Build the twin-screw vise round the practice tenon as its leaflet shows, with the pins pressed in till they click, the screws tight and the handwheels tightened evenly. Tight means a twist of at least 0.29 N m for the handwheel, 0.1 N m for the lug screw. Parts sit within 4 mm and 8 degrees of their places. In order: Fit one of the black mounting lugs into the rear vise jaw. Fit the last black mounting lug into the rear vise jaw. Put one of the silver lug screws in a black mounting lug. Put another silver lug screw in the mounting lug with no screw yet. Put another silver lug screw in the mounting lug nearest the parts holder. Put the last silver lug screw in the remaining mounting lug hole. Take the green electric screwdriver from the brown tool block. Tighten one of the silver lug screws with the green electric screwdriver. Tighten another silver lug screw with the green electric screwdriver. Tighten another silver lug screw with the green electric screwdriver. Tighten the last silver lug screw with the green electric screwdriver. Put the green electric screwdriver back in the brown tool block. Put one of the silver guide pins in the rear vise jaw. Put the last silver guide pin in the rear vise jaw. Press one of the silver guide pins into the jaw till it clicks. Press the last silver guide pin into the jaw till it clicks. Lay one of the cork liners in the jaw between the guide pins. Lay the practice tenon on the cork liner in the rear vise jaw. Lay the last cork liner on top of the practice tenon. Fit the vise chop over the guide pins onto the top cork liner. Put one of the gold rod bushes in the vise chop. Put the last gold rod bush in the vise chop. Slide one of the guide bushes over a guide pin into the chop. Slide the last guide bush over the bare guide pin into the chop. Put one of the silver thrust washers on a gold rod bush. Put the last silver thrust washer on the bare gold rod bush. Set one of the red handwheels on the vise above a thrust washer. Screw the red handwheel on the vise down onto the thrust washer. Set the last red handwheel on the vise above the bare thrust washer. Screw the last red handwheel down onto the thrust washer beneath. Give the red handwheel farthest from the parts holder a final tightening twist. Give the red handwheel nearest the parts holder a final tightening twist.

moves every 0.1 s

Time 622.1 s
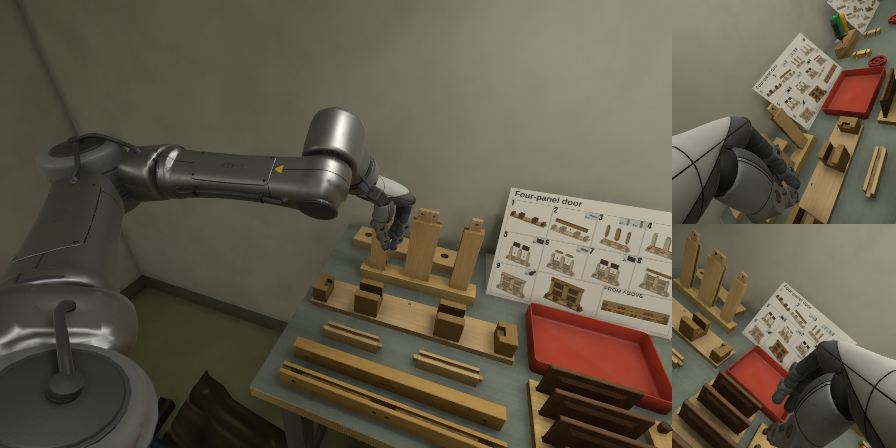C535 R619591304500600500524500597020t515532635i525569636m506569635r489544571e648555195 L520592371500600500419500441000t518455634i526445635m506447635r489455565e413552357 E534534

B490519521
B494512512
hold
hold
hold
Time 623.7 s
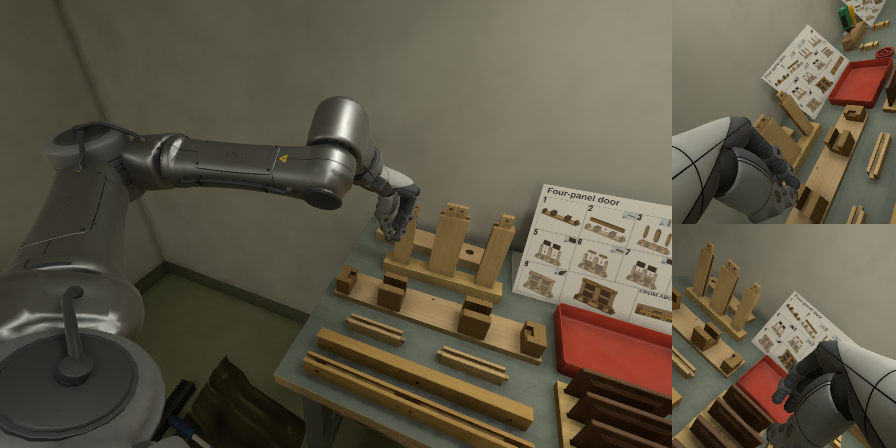C537 R620591301499600500526500596020t515532635i525569636m506569635r489544571e644554194 L523591371500600500417500444000t518455634i526445635m506447635r489455565e412551359 E536537

E548596
E549598
E538577
hold
hold
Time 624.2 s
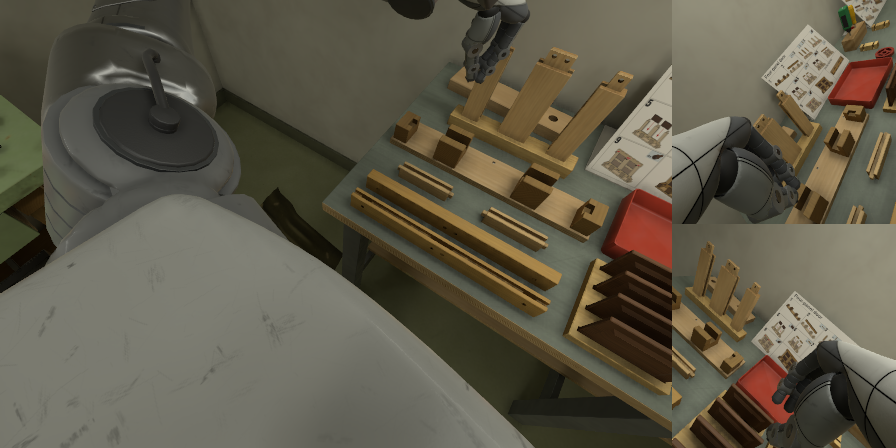C562 R632584279499600500546500589020t515532635i525569636m506569635r489544571e633547168 L552584367500600500407500462000t518455634i526445635m506447635r489455565e441544379 E548562

hold
hold
hold
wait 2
E495498
E478494
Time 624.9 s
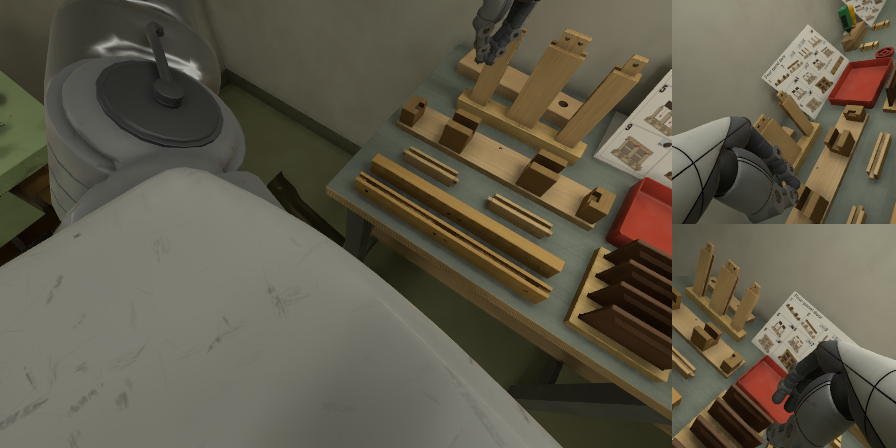C563 R633583278499600500546500589020t515532635i525569636m506569635r489544571e633547168 L552583368500600500407500463000t518455634i526445635m506447635r489455565e442544379 E548563

E452487
E422479
E392471
E366464
E345458
